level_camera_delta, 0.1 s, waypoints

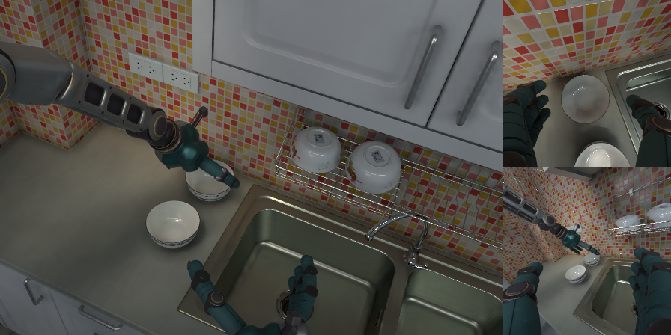R 70 858 533, -19 8 98, 95 27 17, 202, tips 0 -119 232, 37 116 235, 0 116 235, -37 116 235. L -54 1011 998, 38 81 45, 77 0 -64, 182, tips 0 107 232, 37 -104 234, 0 -104 234, -37 -104 234. Camera 1156, 6 71 70, 100 -8 0

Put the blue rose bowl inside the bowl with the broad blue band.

R500500500500500500500 L502511502502500499501t500500500i500500500m500500500r500500500
